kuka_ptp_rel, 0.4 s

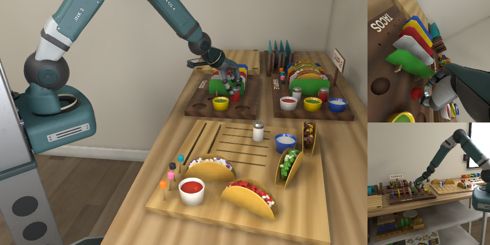R joints 9 34 108 -7 -28, 661 -100 64, 14 -31 -94, 97 22 7, 14, tips 15 26 124, 16 67 126, 6 44 64. Torso joints 618. Base. Camera -63 -893 495, 47 75 -46, 83 -55 -6

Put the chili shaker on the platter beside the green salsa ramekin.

PTP_REL {A1 0.02, A2 0.16, A3 0.05, A4 -0.21, A5 -0.01}
GRIP(0.0)
SET_thumb({thumb_x 0.9, thumb_y -3.5, thumb_z 0.9})
SET_index({index_x 0.1, index_y 1.9, index_z 1.0})
